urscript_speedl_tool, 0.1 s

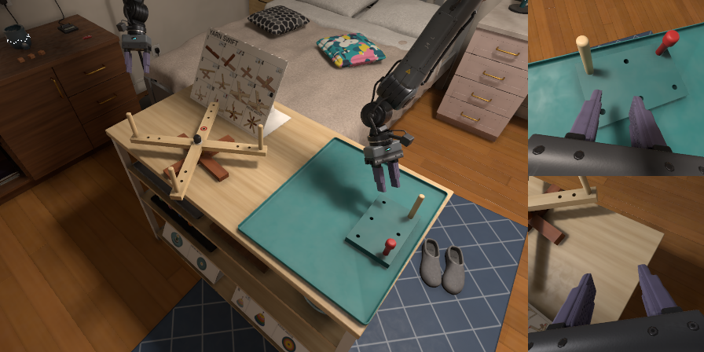R -481 640 1139, -3 79 -61, -100 0 5, 56. L 359 711 620, 23 78 -58, -93 0 -37, 38. Base. Camera 825, 0 74 68, 100 0 0

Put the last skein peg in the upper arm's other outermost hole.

speedl(in_tool([0.000, 0.000, 0.000, 0.00, 0.00, 0.00]), a=5) # right
rq_move(102) # right
speedl(in_tool([0.027, -0.119, 0.059, 0.18, 0.00, -0.23]), a=5) # left
rq_move(153) # left
set_base([0.000, 0.000, 0.00])
